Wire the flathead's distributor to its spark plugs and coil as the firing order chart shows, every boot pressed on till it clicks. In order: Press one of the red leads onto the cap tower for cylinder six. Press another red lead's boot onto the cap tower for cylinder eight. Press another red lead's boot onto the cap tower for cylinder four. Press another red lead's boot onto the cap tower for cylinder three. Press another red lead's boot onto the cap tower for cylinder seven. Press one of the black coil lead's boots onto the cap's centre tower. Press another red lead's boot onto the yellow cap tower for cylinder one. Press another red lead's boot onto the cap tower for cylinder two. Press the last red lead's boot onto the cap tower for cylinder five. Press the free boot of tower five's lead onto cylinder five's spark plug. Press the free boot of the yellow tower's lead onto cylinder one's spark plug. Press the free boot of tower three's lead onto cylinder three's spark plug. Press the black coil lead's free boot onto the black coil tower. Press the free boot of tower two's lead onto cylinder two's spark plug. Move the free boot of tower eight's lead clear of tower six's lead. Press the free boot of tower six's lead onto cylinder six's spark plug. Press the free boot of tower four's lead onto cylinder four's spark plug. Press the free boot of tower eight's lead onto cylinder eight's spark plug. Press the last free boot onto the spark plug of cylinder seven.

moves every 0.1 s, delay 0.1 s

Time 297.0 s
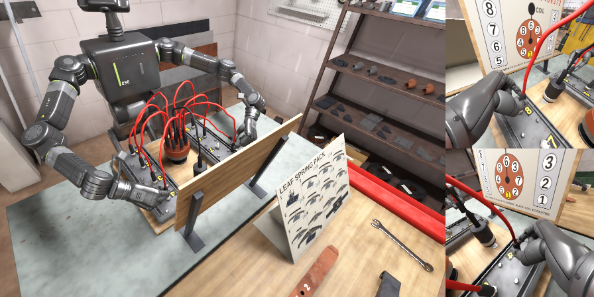C543 R453664365536572559587497450003t517534624i516558625m506545563r490543556l478542551e350629393 L518656421437572471464506593002t518466624i516441625m507455562r490457556l478458551e509619528

Lt503465483
hold
hold
R497506502 L498503499
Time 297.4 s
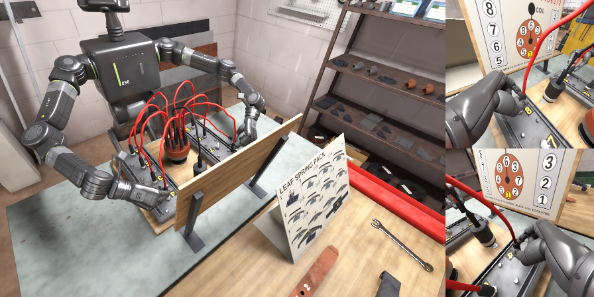C543 R453664365536572559587497450003t517534624i516558625m506545563r490543556l478542551e350629393 L518656421437572471464506593002t518466624i516441625m507455562r490457556l478458551e509619528

R497508502e500500500 L497508499
R497512502e501502501 L498511500
R497515502e502504501 L499510500
R497515502 L499509501t502466483
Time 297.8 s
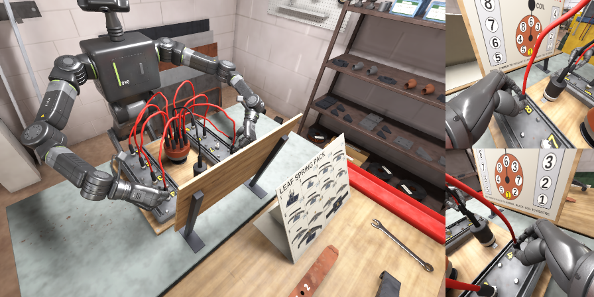C543 R453665365537572559587497450003t517534624i517558625m506545563r490543556l478542551e350629393 L518660420437572471464506593002t518466624i516441625m507455562r490457556l478458551e508621528

L498509501
L498508501
R497510503 L498510501
R498505502 L499509501
